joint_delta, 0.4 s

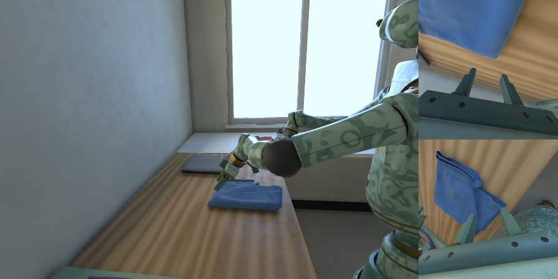R joints 48 36 -51 108 84 -96 -70, 491 -121 905, 25 34 -91, -40 -81 -42, 50. L joints 74 28 -85 82 59 -81 110, 638 168 887, 58 11 -81, -36 93 -13, 50. Torso joints 340. Base. Camera 176 883 1298, 55 -79 -26, -83 -56 -5

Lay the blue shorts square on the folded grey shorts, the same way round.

R516459448495459483723500 L500500500500500500500500 B500500500
